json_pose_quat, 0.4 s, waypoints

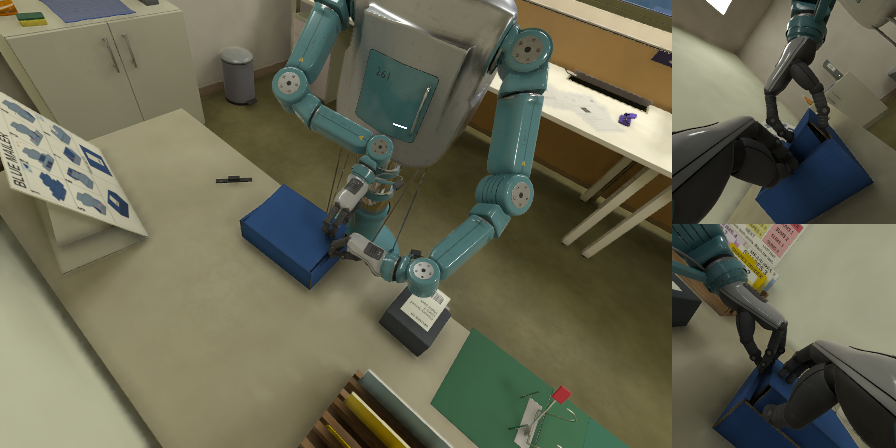R 436 71 104, 33 -1 -94, 94 -3 33, 44, tips 16 20 124, 21 78 126, 4 80 125. L 488 110 85, 7 -60 -80, -9 79 -60, 0, tips 13 -47 122, 23 -49 125, 3 -50 125. Base. Camera 901 277 728, -58 -27 -77, -56 81 15
{"right": {"position": [0.436, 0.071, 0.104], "rotation": [0.119, 0.708, 0.686, 0.118], "gripper": 0.044, "thumb": [0.016, 0.020, 0.124], "index": [0.021, 0.078, 0.126], "middle": [0.004, 0.080, 0.125]}, "left": {"position": [0.488, 0.110, 0.085], "rotation": [0.019, -0.053, 0.946, -0.318], "gripper": 0.000, "thumb": [0.013, -0.047, 0.122], "index": [0.023, -0.049, 0.125], "middle": [0.003, -0.050, 0.125]}, "base": [0.000, 0.000, 0.000]}

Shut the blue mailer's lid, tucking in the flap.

{"right": {"position": [0.434, 0.071, 0.098], "rotation": [0.069, 0.714, 0.693, 0.069], "gripper": 0.050, "thumb": [0.015, 0.014, 0.124], "index": [0.021, 0.079, 0.125], "middle": [0.004, 0.079, 0.126]}, "left": {"position": [0.484, 0.109, 0.073], "rotation": [0.016, -0.053, 0.950, -0.309], "thumb": [0.014, -0.043, 0.122], "index": [0.022, -0.047, 0.125], "middle": [0.004, -0.050, 0.126]}}
